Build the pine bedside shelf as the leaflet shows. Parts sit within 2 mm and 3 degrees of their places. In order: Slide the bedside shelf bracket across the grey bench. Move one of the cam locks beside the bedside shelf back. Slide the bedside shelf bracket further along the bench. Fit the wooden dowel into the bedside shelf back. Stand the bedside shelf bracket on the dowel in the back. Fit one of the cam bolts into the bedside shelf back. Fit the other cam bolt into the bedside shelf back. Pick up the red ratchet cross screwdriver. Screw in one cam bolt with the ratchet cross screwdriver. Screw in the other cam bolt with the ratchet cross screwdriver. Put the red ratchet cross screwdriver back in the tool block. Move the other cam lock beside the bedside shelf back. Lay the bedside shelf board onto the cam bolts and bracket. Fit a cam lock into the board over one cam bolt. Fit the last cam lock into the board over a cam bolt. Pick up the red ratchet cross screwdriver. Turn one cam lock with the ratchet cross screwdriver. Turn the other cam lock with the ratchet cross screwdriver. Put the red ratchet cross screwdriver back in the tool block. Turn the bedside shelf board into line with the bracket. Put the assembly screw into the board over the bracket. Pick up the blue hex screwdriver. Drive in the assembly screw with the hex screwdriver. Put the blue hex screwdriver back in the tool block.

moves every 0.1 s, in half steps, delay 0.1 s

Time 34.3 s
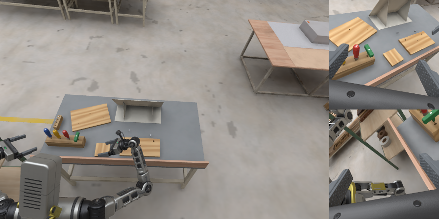C553 R430781376408540494513543589110e500805327 L338753370557545569578497438110e270790327

hold
R500494500 L500494500
R500482500e500482500 L500482500e500482500
R500466500e500464500 L500464500e500466500
R500452500e500454500 L500452500e501454502
R500448500e499452503 L500448500e502448503
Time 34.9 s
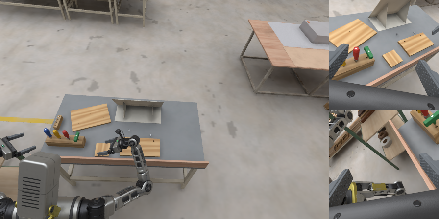C553 R430776376408540494513543589110e500801327 L338747370557545569578497438110e270786327

R500450500e499454503 L500450500e501450502
R500456500e500456500 L500456500e500456500
R500468500e501462494 L500468500e499466494
R500484500e501476494 L500484500e497482492
hold
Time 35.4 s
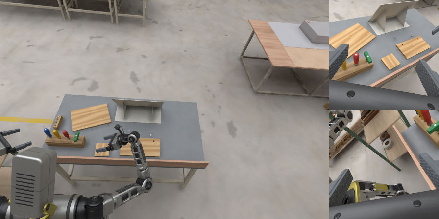C553 R430764376408540494513543589110e500789328 L338736370557545569578497438110e270774327

hold
hold
hold
R492508521503508493500 L502512518494500501492
R484516543506516487496 L503526538488500503477
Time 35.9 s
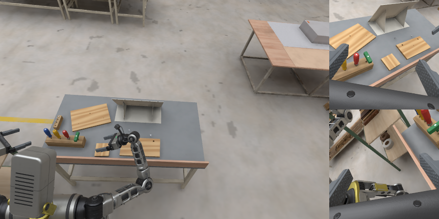C553 R430764377409540495514543589110e500788327 L338736370556545569578497438109e270773326

R481518552505520485500 L505540561482498504500
R482518551506520487500 L509552575478496507483
R483518548506520487500 L515566585476496508500
R483516548505520485500 L522576592479496511488
R484514546506518487500 L526580595484494512500
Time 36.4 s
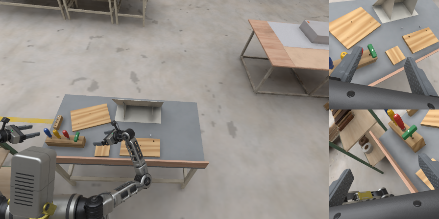C553 R425769390416552513535535587106e498786332 L340750389552561560580490441058e275775333

R486514542507516489496 L529580593489494512500
R488514541506518487500 L533580590493496511500
R487514543506518487500 L533580588498496513500
R484516546506518487500 L533572580502496511500
R484516546506520487500 L530562571505498508497
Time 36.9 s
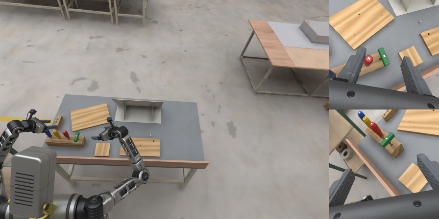C553 R420773402426560529552525582102e494784337 L349772413542571556583495445058e286779342

R486514542504518488500 L524548553506500506497
R489514540504516488500 L516534537505500504500
R488512541506516487500 L508516521
R485514544506518487500
R484514546506520487500
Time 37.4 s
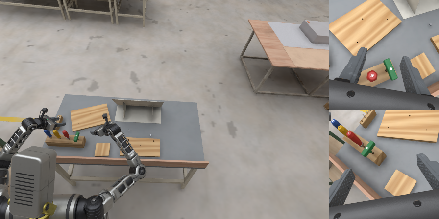C553 R416777413440567544567513573102e489782343 L353781424539571559583500445055e292782346

R485514547507520484500
R486516546507520484500
R487514543506518487500 L500500500
R491508527
R498502508501504497500
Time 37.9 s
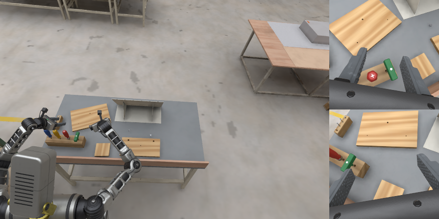C553 R412781425457571556580500560102e481779350 L353781424539571559583500445055e292782346

hold
hold
hold
B500500496
B501500490
R500500500 B503500482
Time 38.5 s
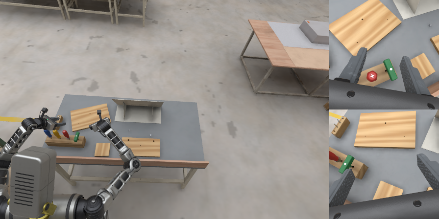C553 R413781426458571557581500559102e480779351 L354781424539571559583500445055e293782346

B504500474
R501500502 L503500501 B504500467
B505500460
B506500454
R502500499 B506499448
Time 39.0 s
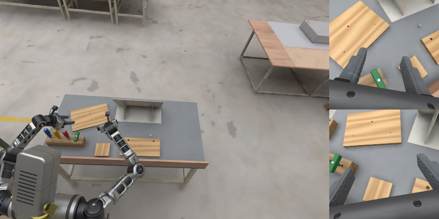C553 R428781424464571561586500550102e488779343 L370781429545571554577500436055e301782358

B507499442
R503500498 L502500499 B508500437
L503500501 B508500432
B509499428
B510499424
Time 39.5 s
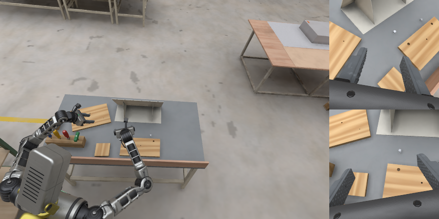C553 R461781415479571567595500530102e501779322 L405781433556571543561500421055e322782379

B510499421
B510499419
B510499417
B510500416
B510500416
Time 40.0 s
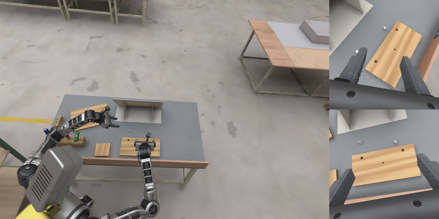C553 R500781392500571570600500500102e510779292 L452781426566571524535500406055e356782399

B510499417
B510499418
B510499419
B510499421
B510499425
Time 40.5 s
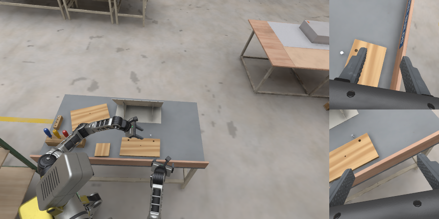C553 R531781357522571567595500469102e510779258 L496781404571571502504500400055e397782408

B509500429
B508500433
B508500438
B507499443
B506499449
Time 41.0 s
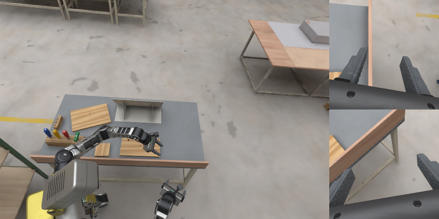C553 R548781321538571559584500446102e501779232 L526781376569571484478500403055e432782406

L498500501 B505500455
R499500503 B505500462
B504500469
B503500476
L498500501 B502500483
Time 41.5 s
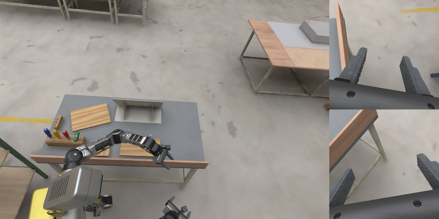C553 R553781298547571552574500433102e493779217 L540781355565571473462500407055e452782400

R499498503 L498500504 B501500491
L499500503 B502500497
B506500498
B513500497
B521500495
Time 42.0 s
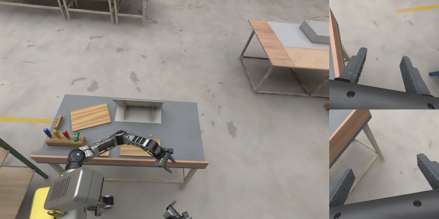C553 R555781293549571550572500430102e492779214 L543781351565571471459500409055e457782399

B528500493
B535500491
B541500490
B547499488
B553499487
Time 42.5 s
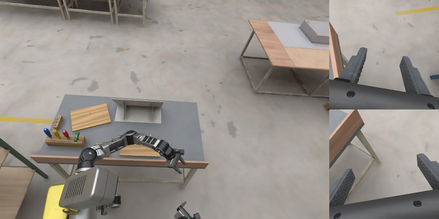C553 R570781292551571549570500428102e505779215 L561781350564571469456500410055e476782400

B558499485
B561499484
B565499484
B568499483
B570499482
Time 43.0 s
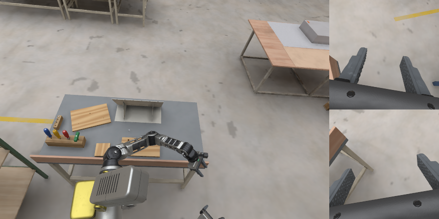C553 R601781287553571546566500424102e532779214 L595781346562571465451500413055e513782401

B571499482
B572499482
B572499482
B571499482
B570499482
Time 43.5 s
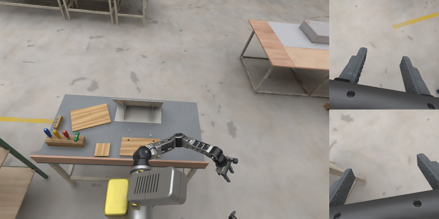C553 R639781280556571542560500420102e565779212 L637781339559571461446500416055e558782399

B567499483
B564499484
B560499485
B556499486
B551499487
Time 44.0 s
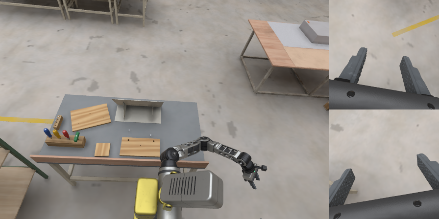C553 R673781270559571539555500417102e595779207 L674781330557571458440500420055e600782395

B545499489
B539500490
B532500492
B525500494
B518500495
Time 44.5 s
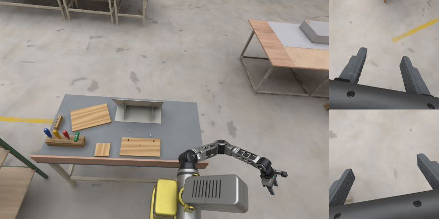C553 R695781263560571536552500414102e614779203 L699781322555571455437500422055e627782390

B511500497
hold
B501500503
B500500509
B500500515
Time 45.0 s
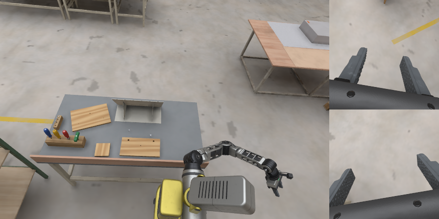C553 R700781262561571536551500414102e619779202 L704781321555571455437500423055e633782389

B500500521
R499500503 B500500527
L499500503 B500500533
B500500538
L501500502500498500500 B500500543
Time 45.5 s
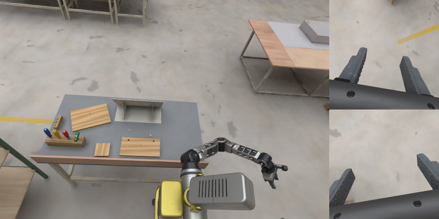C553 R703781275557571541558500419102e627779209 L702781334558571460444500417055e625782396

L500500500 B500500549
B500500554
B501500558
B500500562
R501500502 B500500566
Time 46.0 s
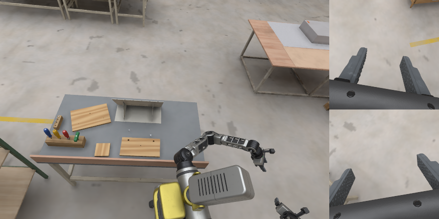C553 R705781304548571551573500431102e644779224 L693781362565571472461500408055e606782408

L498500501 B500500570
B500500573
B500500576
B500500579
B500500582
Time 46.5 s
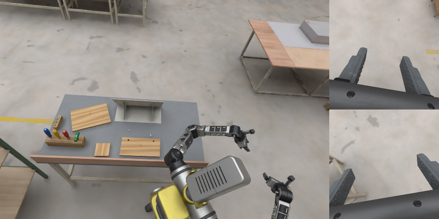C553 R700781344533571562588500453102e661779251 L672781397570571490487500401055e576782418

R498500501 B500500583
B500500584
B500500585
L498500501 B500500586
B500500586
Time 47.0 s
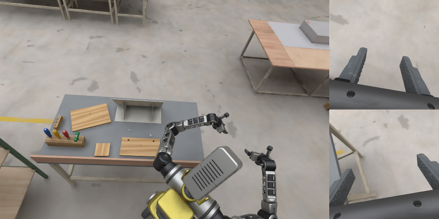C553 R679781388512571569598500483102e672779288 L637781429570571513518500402055e539782420

B500500586
B500500585
B500500584
B500500582
B500500580
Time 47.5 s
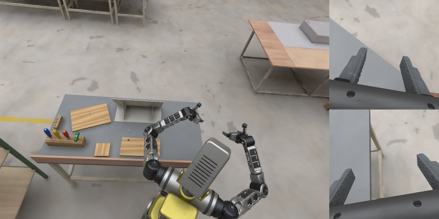C553 R645781424489571570599500515102e670779326 L592781450562571534549500413055e502782409

B500500577
B500500575
B500500572
L503498501 B500500568
B500500564
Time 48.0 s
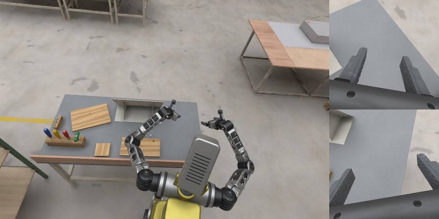C553 R606781445470571564590500543102e658779359 L548781455550571551572500430055e473782390

R502500499 B500500560
B500500556
B500500551
B500500546
R503500501 B500500541
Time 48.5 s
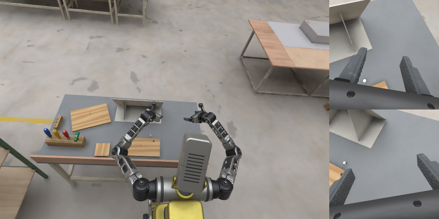C553 R574781453457571555579500562102e643779381 L515781450537571560585500448055e456782370

B500500535
B500500530
L503500501 B500500524
R502500499 B500500518
L503500501 B500500512
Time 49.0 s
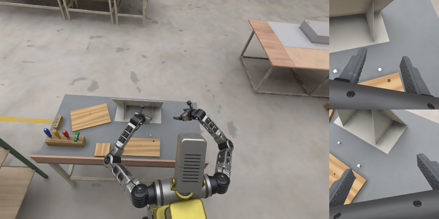C553 R555781455450571550570500571102e633779391 L497781444529571564591500459055e449782357

B500500506
hold
hold
R489508497510502496500 L482512494498500501500
R472518494521504492500 L463528485495502503500
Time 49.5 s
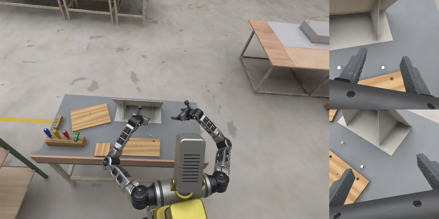C553 R551781455449571548569500573102e631779393 L494781443528571565592500461055e447782355

R447528486526504489500 L444542478492502503500
R428538479526502489500 L435548475490502504500
R412546472521500489500 L440544479492502505500
R402552467513498490500 L452536483493502504500
R398558465506496491500 L460530485495502503500
